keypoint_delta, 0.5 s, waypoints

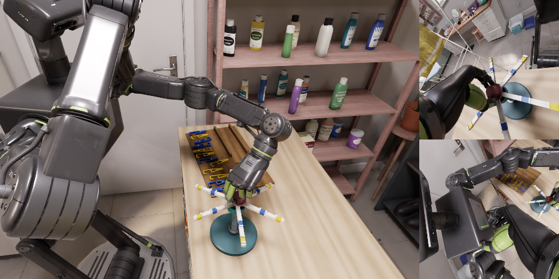R -247 231 541, -82 57 12, 51 60 62, 49, tips 15 15 124, 21 79 125, 4 79 125, -12 80 122, -27 82 110. L 92 571 516, 0 100 -1, 75 0 66, 30, tips 17 -23 124, 25 -68 125, 7 -67 125, -10 -42 56, -22 -42 51. Base. Camera 759, 1 59 81, 100 -2 0

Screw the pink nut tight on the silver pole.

R500500501498497497502503503t500500500i500500500m500500500r500500500l500500500 L500500499467499530532500478t498503500i499494500m500494500r500501508l500502505 B500500500
